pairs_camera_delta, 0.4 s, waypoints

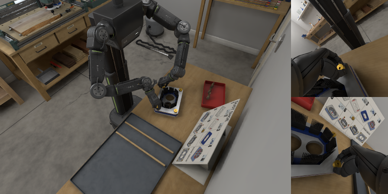R 77 66 1198, 5 63 78, 61 59 -52, 16, tips 13 25 105, 20 55 105, 5 53 104, -8 36 47, -18 35 42. L 135 -80 1314, 5 63 77, 97 15 -19, 14, tips 18 -26 104, 19 -52 105, 4 -53 105, -8 -35 47, -18 -35 43. Base. Camera 1873, -5 -63 -78

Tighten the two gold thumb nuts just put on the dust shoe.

R: position x=+1 y=-3 z=-4 rotation rx=+0.0 ry=+0.2 rz=+0.1 grip=+7 thumb thumb_x=+0 thumb_y=-4 thumb_z=+0 index index_x=+0 index_y=+4 index_z=+0 middle middle_x=+0 middle_y=+3 middle_z=+0 ring ring_x=+0 ring_y=+0 ring_z=+0 little little_x=+0 little_y=+0 little_z=+0 | L: position x=+0 y=-3 z=-4 rotation rx=+0.0 ry=+0.3 rz=+0.3 grip=+7 thumb thumb_x=+0 thumb_y=+3 thumb_z=+0 index index_x=+0 index_y=-4 index_z=+0 middle middle_x=+0 middle_y=-4 middle_z=+0 ring ring_x=+0 ring_y=+1 ring_z=+1 little little_x=+0 little_y=+1 little_z=+1 | base forward=+0 left=+0 turn_left=+0.0
